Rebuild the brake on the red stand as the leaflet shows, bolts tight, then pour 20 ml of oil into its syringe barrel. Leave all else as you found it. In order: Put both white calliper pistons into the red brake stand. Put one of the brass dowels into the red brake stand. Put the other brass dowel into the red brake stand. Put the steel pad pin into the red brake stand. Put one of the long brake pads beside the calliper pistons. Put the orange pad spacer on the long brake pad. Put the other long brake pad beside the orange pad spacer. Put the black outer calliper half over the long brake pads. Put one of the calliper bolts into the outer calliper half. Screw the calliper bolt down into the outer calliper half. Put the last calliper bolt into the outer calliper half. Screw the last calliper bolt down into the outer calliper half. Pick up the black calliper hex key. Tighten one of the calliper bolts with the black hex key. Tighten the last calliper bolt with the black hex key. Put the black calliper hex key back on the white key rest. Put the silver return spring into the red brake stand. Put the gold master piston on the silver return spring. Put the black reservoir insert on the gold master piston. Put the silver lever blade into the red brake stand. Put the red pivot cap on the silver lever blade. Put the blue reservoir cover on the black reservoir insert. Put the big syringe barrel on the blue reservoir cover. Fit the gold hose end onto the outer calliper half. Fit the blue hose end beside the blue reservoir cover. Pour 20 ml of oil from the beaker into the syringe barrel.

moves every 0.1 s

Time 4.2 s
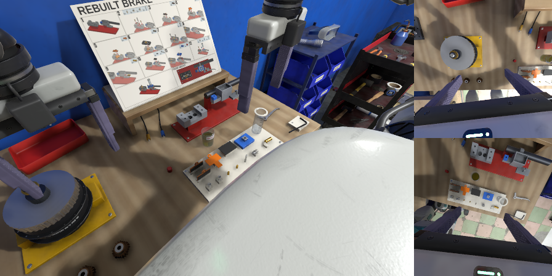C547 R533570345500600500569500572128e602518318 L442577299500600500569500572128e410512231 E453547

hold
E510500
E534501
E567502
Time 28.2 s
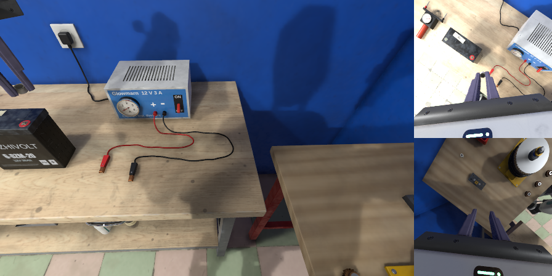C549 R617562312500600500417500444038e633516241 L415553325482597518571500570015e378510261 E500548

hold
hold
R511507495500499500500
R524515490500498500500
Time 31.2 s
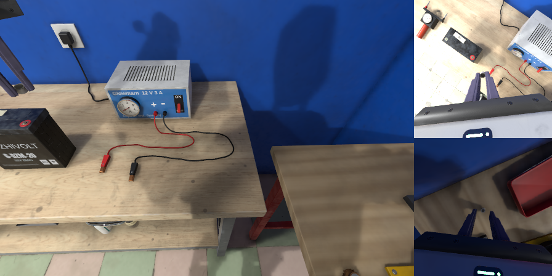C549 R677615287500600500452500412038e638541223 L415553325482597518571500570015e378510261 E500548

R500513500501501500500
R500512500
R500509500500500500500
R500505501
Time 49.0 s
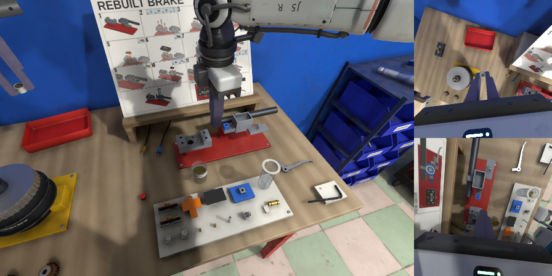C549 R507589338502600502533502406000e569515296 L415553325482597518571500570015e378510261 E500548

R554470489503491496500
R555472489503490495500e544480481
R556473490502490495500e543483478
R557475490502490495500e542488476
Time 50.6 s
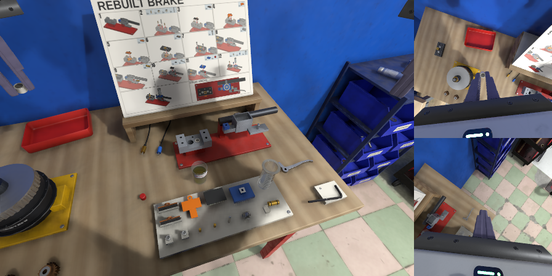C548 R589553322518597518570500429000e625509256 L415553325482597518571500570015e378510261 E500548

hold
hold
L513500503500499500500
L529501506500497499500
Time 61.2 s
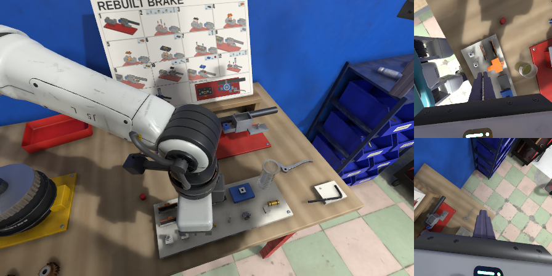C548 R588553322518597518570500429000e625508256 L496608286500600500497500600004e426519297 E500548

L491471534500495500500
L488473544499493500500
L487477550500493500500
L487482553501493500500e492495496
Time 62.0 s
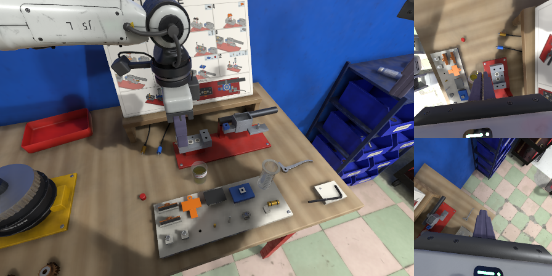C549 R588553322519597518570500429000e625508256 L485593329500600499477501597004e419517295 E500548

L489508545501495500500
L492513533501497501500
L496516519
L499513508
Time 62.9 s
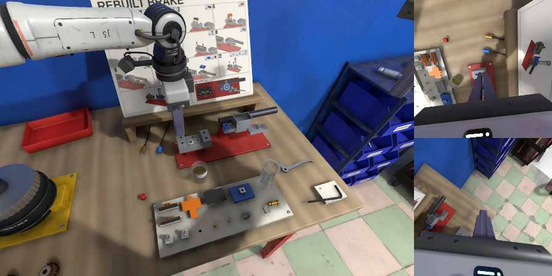C549 R588553322518597518570500429000e625508256 L482599341500600500473500596004e422522297 E500548

L501504500500499499500
L501507500
L500509500
L500509500
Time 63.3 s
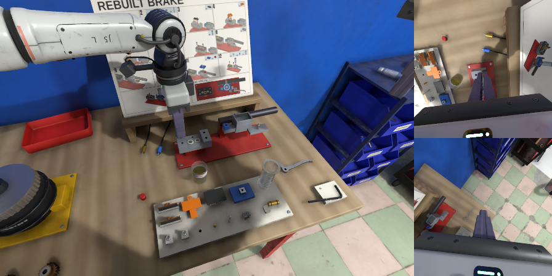C549 R588553322519597518570500429000e625508256 L482601342501600500472501596004e422524297 E500548

L501508500
L501508500500500500500
hold
L501502500
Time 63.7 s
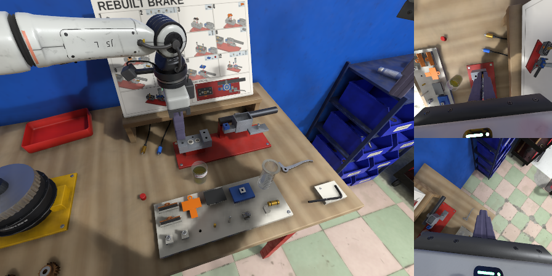C548 R588553322519597518570500429000e625508256 L482604342500600500472500596004e423525298 E500548

hold
L500500500500500500500
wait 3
L500500500500500500518
hold
hold
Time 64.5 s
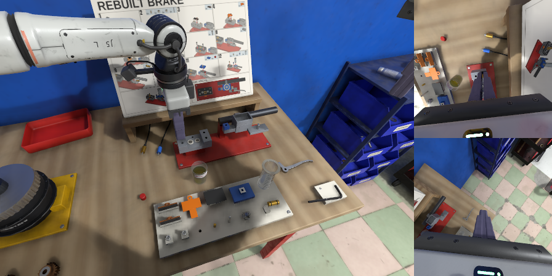C549 R589553322518597518570500429000e625508256 L482603341500600500472500596004e422524297 E500548

hold
hold
hold
hold
L501495500
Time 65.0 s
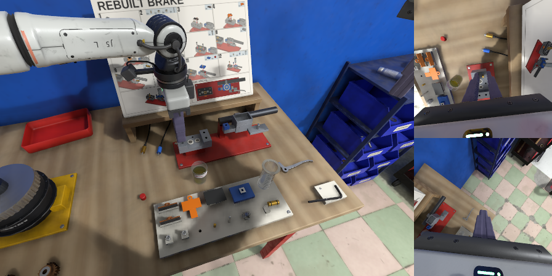C549 R588553322519597518570500429000e625508256 L482604341500600500472500596022e422524297 E500548

L501489500
L503483495
L505480488500501500500
L510481475500503500500
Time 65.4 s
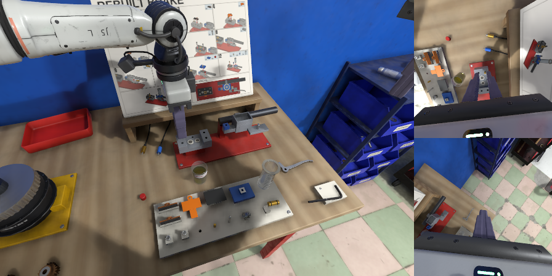C549 R588553322519597518570500429000e625508256 L483598340500600500472500596022e422521297 E500548

L516486461500505500500
L520493452500506500500
L521499448499507500500
L521504447499508500500
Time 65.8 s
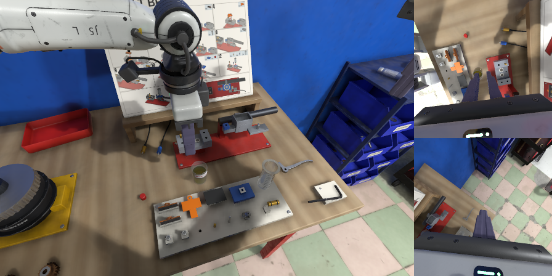C548 R589553322518597518570500429000e625508256 L491593319500600501481499598022e421517295 E500548

L521508447499508500500e510494501
L521513448499507500500
L521517450499507500500
L518522455499507500500
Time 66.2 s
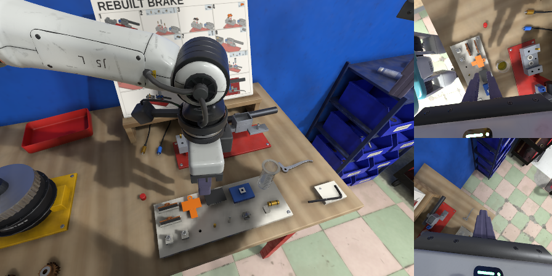C548 R588553322519597518570500429000e625508256 L500599297500600500492499600022e427515296 E500548

L515525462499505499500
L511524474499503499500
L506519487
L502512495500501500500
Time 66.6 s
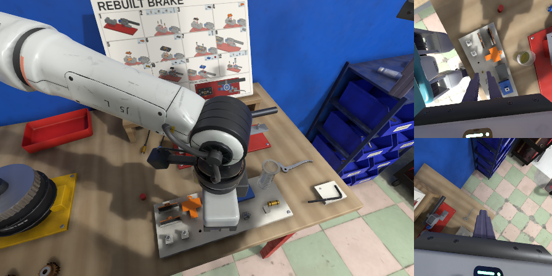C548 R588553322519597518570500429000e625508256 L505608285500600500498500600022e434520298 E500548

hold
hold
hold
hold
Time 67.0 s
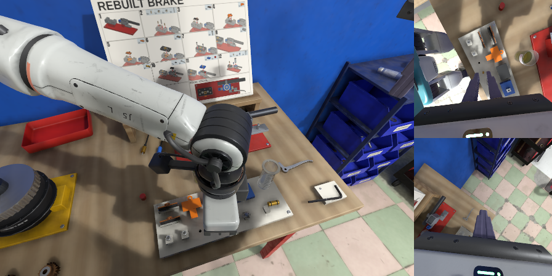C549 R588553322519597518570500429000e625508256 L505610284500600500498500600022e435520299 E500548

L500506501
L500512501500499500500
L500514501
L500513501
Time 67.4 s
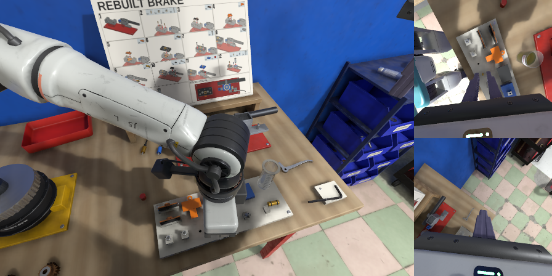C549 R588553322518597518570500429000e625508256 L505614285500600500497500600022e435523299 E500548

L500511500
L500509500
L500505500
hold
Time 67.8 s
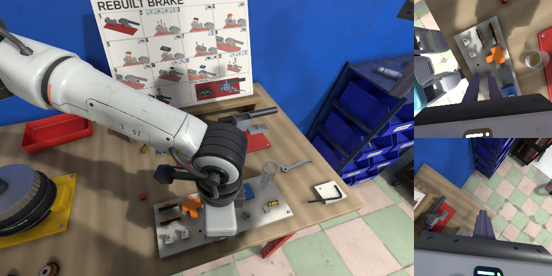C549 R589553322519597518570500429000e625508256 L505618285500600500497500600022e436525300 E500548

L500500500
hold
L500500500500500500478
hold
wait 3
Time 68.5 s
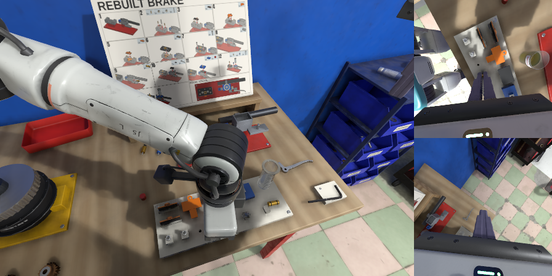C549 R588553322519597518570500429000e625508256 L505618285500600500497500600005e436525300 E500548

hold
L500499500
L500492500
L500484502
L499478507e493486497
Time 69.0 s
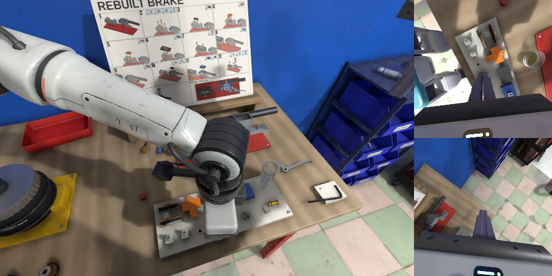C549 R588553322518597518570500429000e625508256 L505615285500600500497500600004e435523299 E500548

L499473514500499500500e492484496
L497471529500496500500e489487496
L496472542500494500500e488490496
L494476550500493500500
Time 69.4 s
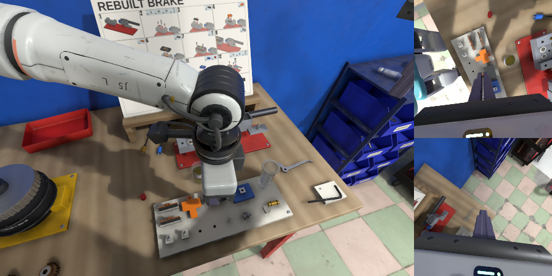C548 R588553322519597518570500429000e625508256 L504602297500600500492500600004e431517298 E500548

L494479553500493500500
L494483555500493500500
L495488556500493500500
L495492557501493501500
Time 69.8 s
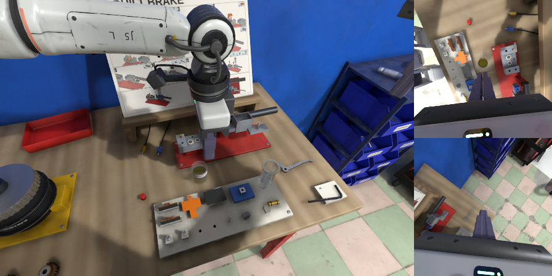C548 R588553322519597518570500429000e625508256 L502594321501600499481501598004e431518298 E500548

L495496556501493501500
L495504550501494500500
L495511542502496500500
L497515528502498500500
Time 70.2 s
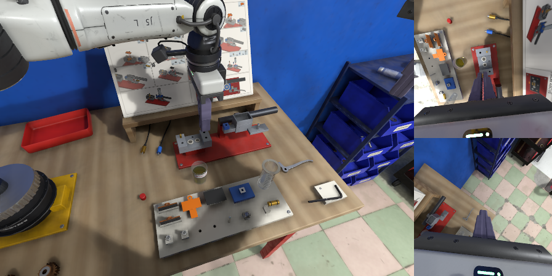C549 R588553322519597518570500429000e625508256 L499595343500600499473501596004e439522299 E500548

L500515514
L500511505
hold
hold
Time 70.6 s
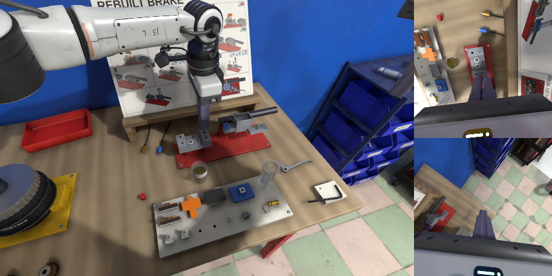C549 R588553322519597518570500429000e625508256 L499599346500600500472500596004e440525300 E500548

hold
L501502500
L501504500500499500500
L501507500
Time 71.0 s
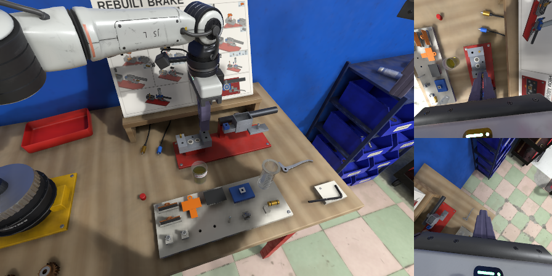C548 R588553322519597518570500429000e625508256 L499600346500600500472500596004e441526300 E500548

L500509500
L500509500
L500508500
L501505500
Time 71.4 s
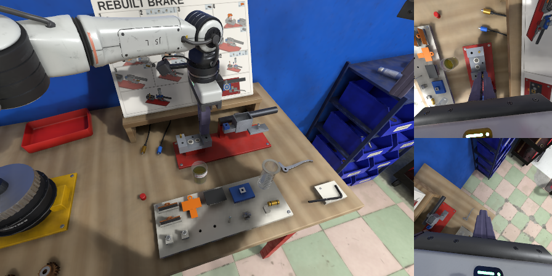C549 R589553322519597518570500429000e625508256 L499603346500600500472500596004e441527300 E500548

hold
hold
L500500500
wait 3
L500500500500500500518
hold
hold
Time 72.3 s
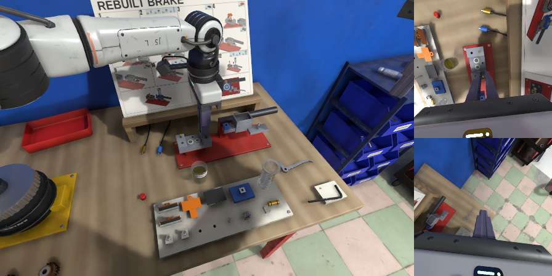C549 R589553322518597518570500429000e625508256 L499603346500600500472500596012e440527300 E500548

hold
hold
L500495500
L501489500
L502481493500501500500
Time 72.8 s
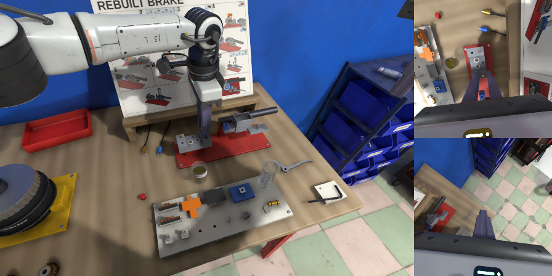C549 R588553322519597518570500429000e625508256 L499602346500600500472500596022e441526300 E500548

L505476483
L509478465500504500500
L512484449500507500500
L515491440500508500500
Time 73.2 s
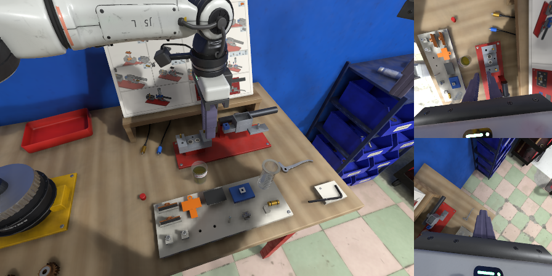C549 R588553322518597518570500429000e625508256 L503592332500600501478499597022e435519298 E500548

L515498437499508500500
L516506436499509500500
L516511437499509500500e508495499
L515518440499508500500e514497500
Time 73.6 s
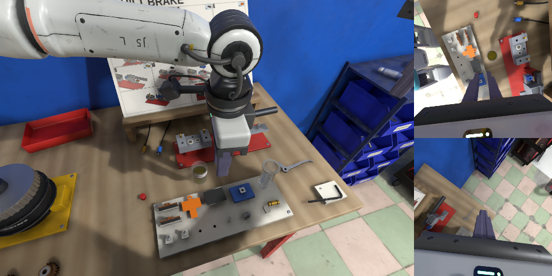C549 R589553322518597518570500429000e625508256 L510594305500600501490499600022e435516297 E500548

L513524446499507500500e517504502
L509525462498505500500
L505523479
L503515492
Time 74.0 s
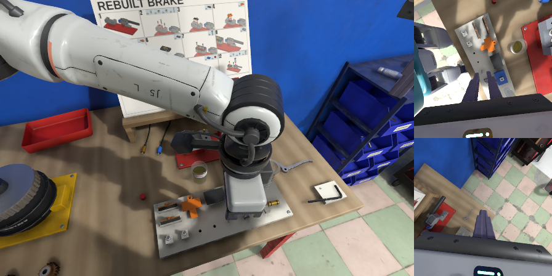C548 R588553322518597518570500429000e624508256 L513603288500600500498500600022e441518298 E500548

hold
hold
hold
L500500500
L500502500
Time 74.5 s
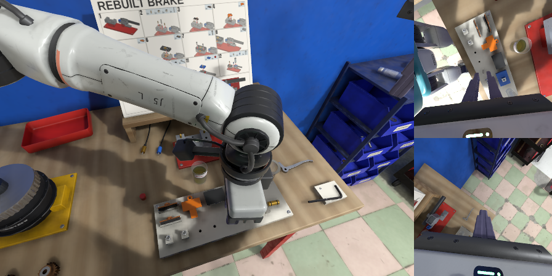C549 R588553322519597518570500429000e625508256 L514605287500600499498501600022e442519299 E500548

L499508501501500500500
L499512501
L500514500
L500513500
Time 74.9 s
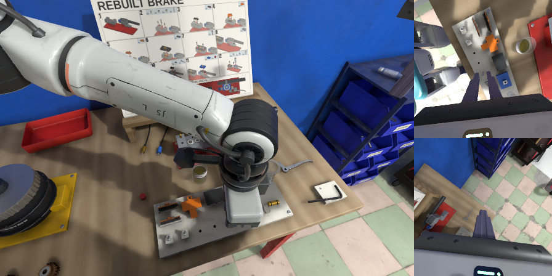C549 R588553322519597518570500429000e625508256 L514611287500600500498500600022e443521299 E500548

L500511500
L500508500
hold
L500501500
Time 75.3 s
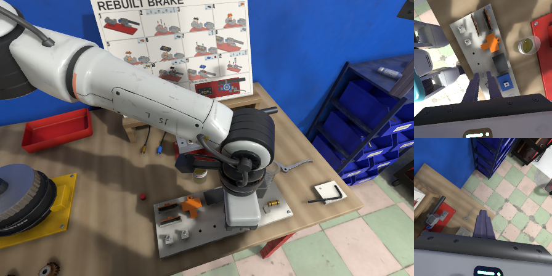C549 R588553322518597518570500429000e625508256 L514614287500600500498500600022e443523299 E500548

hold
hold
L500500500500500500478
hold
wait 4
